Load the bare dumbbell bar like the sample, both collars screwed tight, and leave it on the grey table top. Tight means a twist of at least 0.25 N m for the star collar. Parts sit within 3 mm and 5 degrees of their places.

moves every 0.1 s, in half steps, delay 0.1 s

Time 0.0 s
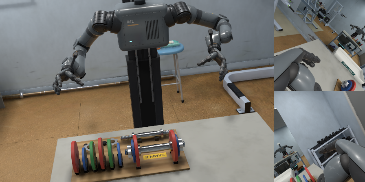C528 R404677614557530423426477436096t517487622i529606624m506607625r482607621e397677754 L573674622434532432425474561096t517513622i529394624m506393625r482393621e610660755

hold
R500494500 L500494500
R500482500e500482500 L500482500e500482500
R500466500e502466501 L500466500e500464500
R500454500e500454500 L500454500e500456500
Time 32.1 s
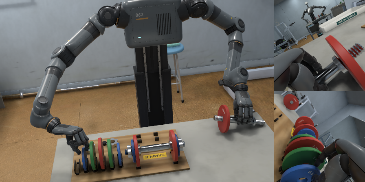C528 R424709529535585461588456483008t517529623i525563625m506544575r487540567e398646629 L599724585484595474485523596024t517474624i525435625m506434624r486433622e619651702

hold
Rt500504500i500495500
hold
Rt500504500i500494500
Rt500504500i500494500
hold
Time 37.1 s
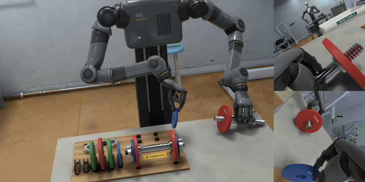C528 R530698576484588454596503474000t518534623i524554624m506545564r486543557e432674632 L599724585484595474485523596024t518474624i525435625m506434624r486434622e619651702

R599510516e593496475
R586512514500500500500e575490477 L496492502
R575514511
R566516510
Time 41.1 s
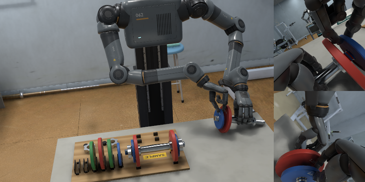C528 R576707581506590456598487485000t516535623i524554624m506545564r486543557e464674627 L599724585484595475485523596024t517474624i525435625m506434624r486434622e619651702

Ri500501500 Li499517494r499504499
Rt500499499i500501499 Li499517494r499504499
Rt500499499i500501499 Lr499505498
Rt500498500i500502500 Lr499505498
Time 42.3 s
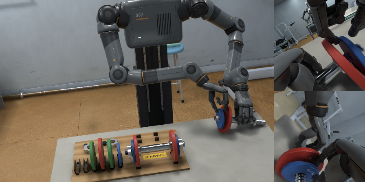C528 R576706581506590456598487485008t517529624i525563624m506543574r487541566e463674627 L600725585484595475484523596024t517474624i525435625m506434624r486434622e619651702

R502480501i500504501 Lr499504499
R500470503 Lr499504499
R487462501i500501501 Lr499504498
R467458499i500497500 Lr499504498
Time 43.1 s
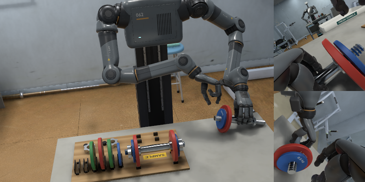C528 R564694580505590457598486484008t517529624i525564625m506543575r487541567e453673623 L599725585484595474485523596024t517474624i525435625m506434624r486433622e619651702

R370494489516534494500 Lt505470490r499503499
R368502490519542494500 Lr499503499
R367506487521546495500 Lr499503499
R367506487522548493500 Lt505470489r499503499
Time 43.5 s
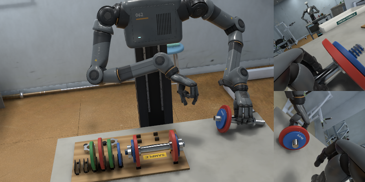C528 R537693578501594466591485461008t517529624i525563625m506543575r487541567e434675633 L599724585483595475485523596024t517474624i525435625m506434624r486433621e619651702

R364508488522548493500 Lr499503499
R363508487522548493500 Lr498503499
R363508487522548493500 Lr498503499
R362510488522550493500 Lr498503499
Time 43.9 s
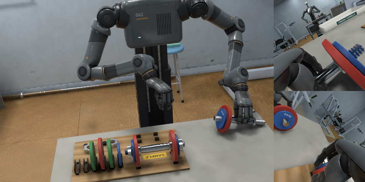C528 R509694575497598482572489431008t517529624i525563625m506543575r487541567e420675648 L599725585483595475485523596024t517474624i525435625m506434624r486433621e619651702

R366512489519546494500 L497490500r498502499
R374516487516540494500 Lr498502499
R387524484512530496500 Lr498502499
R402534483508518499500 Lr498502500
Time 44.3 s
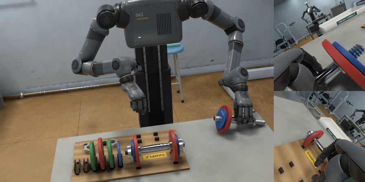C528 R482696573500600496545497411008t517529624i525563625m506543575r487541567e412671661 L599725585483595475485523596024t517474624i525435625m506434624r486433621e619651702

R412540482 Lr498502500
R419544482 Lr498502500
R425544481 Lr498503499
R431540483 Lr498503499
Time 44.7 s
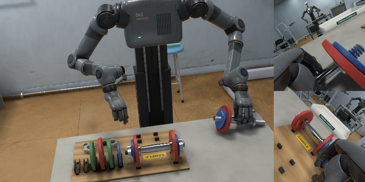C528 R462705569500600500538500407008t517529624i525563625m506543575r487541567e406667668 L599725585484595475485523596024t517474624i525435625m506434624r486433621e619651702

R442534486 Lr498502499
R458524490 Lr498502500
R476514496 Lr498502500
R490504500 Lr498502500
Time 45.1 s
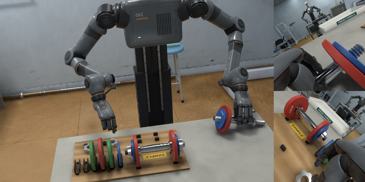C528 R450712565500600500538500407008t517529624i525563625m506543575r487541567e403664669 L599725585484595475485523596024t517474624i525435625m506434624r486433621e619651702

L500490503r498502499
Lr498503499
Lr498502500
R499500502t500494500i500506500 L499498502t502484496i500508498m500504499r499501500
R499504502t500488500i501512500 Lt499500500i500501500m500501500r500500501
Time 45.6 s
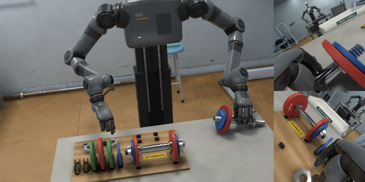C528 R449712565500600500538500407008t517529624i525563625m506543575r487541567e402664669 L599725585484595474485523596024t517474624i525435625m506434624r486433621e619651702

R498508503t500484500i501516500 L498496503t500501500i500499500m500499500r500499500
R498514503500502500500t500484500i501516500 L497498500t500501500i500498500m500498500r500498500
R499516504 L497498500t501500500i500498500m500497500r500497499
R501516506 L496498502502500501500t501501500i500497500m500497500r500497500
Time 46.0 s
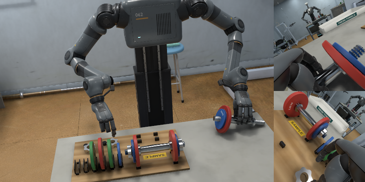C528 R449714565500600500537500407032t517513624i527580625m506543575r487541567e403664670 L598724585484595474485524596029t517478624i525433625m506432625r486432621e618651702

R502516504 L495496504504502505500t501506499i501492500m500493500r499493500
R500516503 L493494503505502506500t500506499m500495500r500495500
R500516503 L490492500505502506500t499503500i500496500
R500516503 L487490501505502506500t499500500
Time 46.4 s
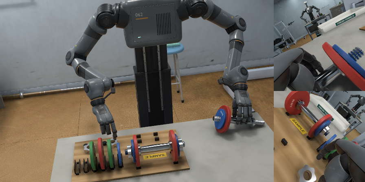C528 R449718566500600500537500407040t517508624i527585625m506543575r487541567e404665671 L597723585481595476485521597040t517482624i526426625m506426625r485425621e621649701

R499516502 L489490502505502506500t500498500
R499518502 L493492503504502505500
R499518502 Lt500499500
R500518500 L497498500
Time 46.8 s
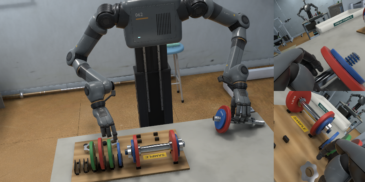C528 R449722566500600500537500407040t516508624i527585625m506543575r487541567e405666671 L595721585476595480486517597040t517482624i526425625m506425625r485425621e624645698

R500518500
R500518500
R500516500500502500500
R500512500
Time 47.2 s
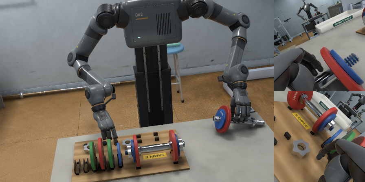C528 R449726567500600500537500407040t516508624i527585625m506543575r487541567e406667672 L594721585476595480486517597040t517482624i526425625m506425625r485425621e624645698

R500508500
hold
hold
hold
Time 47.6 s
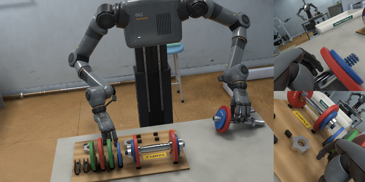C528 R449728567500600500536500407040t517508624i527585625m506543575r487541567e407667672 L594721585476595480486517597040t517482624i526425625m506425625r485425621e624645698

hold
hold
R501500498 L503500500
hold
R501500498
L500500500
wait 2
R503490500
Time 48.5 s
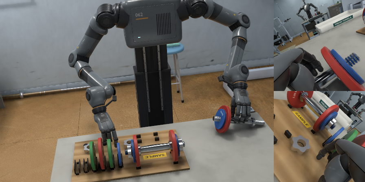C528 R449728566500600500536500407040t517508624i527585625m506543575r487541567e407668671 L595721585476595480486517597040t517482624i526425625m506425625r485425621e624645698

R507478500
R514466498
R520462497
R535470493
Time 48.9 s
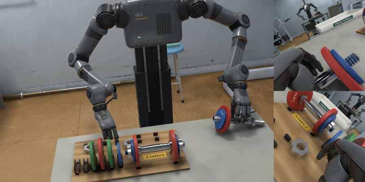C528 R451724566500600500536500407040t516508624i527585625m506543575r487541567e407667671 L595721585476595480486517597040t517482624i526425625m506425625r485425621e624645698

R550484491
R560494491
R560500491
R549510493
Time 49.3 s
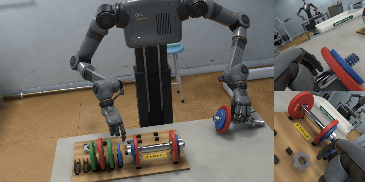C528 R460719564500600500536500407040t517508624i527585625m506543575r487541567e410671667 L595721585476595480486517597040t517482624i526425625m506425625r485425621e624645698

R532520496 L500500500
R517524497
R507524500
R502522501
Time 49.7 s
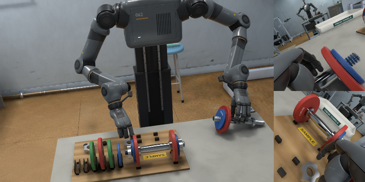C528 R468723563500600500536500407040t517508624i527585625m506543575r487541567e415674664 L595721585476595480486517597040t517482624i526425625m506425625r485425621e624645698

R502520501
R500516500
R500512500
hold
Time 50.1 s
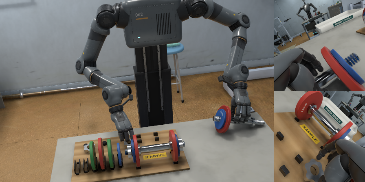C528 R468727563500600500536500407040t517508624i527585625m506543575r487541567e417675665 L595721585476595480486517597040t517482624i526425625m506425625r485425621e624645698

hold
hold
R501502498t500506500i499494500 L498500499t500494500i499506500m500505500r500505500
R503502500t500512500i499488500 L494500498t500490500
R503502500t500512500i499488500 Lt500495500i499507500m500505500r500505500
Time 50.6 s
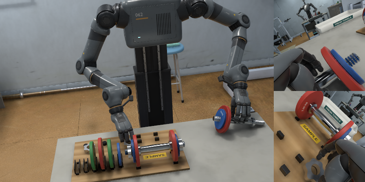C528 R469728563500600500536500407038t517509624i527583625m506543575r487541567e417675665 L595721585476595480486517597037t517480624i526427625m506426625r485426621e624645698

Rt500509500i499488500 L498500499t500496500i500505500m500505500r500505500
Rt500496500i500499500 Lt500500499i500502500m500501500r501507500
Rt501507499i499490498m500500498r500500498 L500502500t501489497i500506498m500502499
R500502500t502520495i498480494m500500497r500500497 Lt502480494i499511496m500504498r500503499
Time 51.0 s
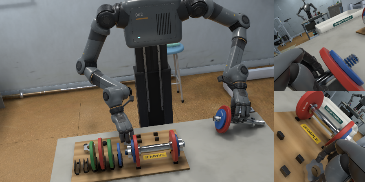C528 R469728563500600500536500407026t516516624i526574625m506543575r487541567e417675665 L594721585476595480486517597027t517475624i525433625m506432625r486433621e624645698

R500500500t503529492i498474491m500500497r500500497 L499504502t502476493i499513496m500505498r500504499
R500490500t503528493m500500497r500500497 Lm500505498
R500480500t505530492i497471490m500500497r500500497 L497506500t503477493i499513496m500506498r500504499
R506470502502504494500m500500497r500500497 L498508499t503478493
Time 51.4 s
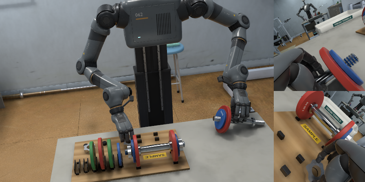C528 R469728563500600500536500407023t514518623i526572624m506544572r487541563e417675665 L594721585476595480486518597023t517473623i525434625m506432624r486434621e624646698

R515460506502508487500t507530492m500500497r500500497 L497508500502500501500t502480494i499512497m500505499
R530440514503512478500 L497510500t502481494i499511497
R543422523506516467500m500500497r500501497 Lt502482495m500504499
R556416532508520461500 Li499510497
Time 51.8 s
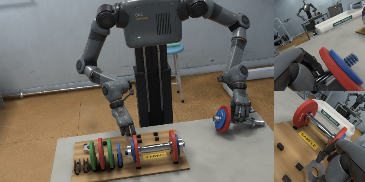C528 R473719565510600501531498405023t514518623i526572624m506544568r487541560e417675667 L594721585476595480486517597023t516473623i525434625m506433624r486434621e624646698

R566424539510520461500t507530492m500500497 Lt502483496
R577442540510520461500m500501498r500501499 Lt502484496
R586464534512518459500
R597494522513518460500
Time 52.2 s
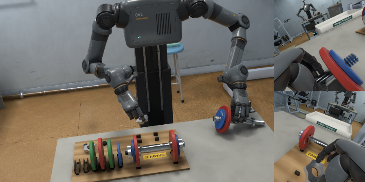C528 R488703573538592504516497401023t514518623i526572624m506544564r487542557e425678674 L594721585476595480486518597023t516473623i525434625m506433624r486434621e624646698

R605516510514516459500 Li499509498m500503499r500503499
R610528504514516459500e551512504
R613532503516514460500e522508486
R610534504516512460500e513508475 Lt502484496
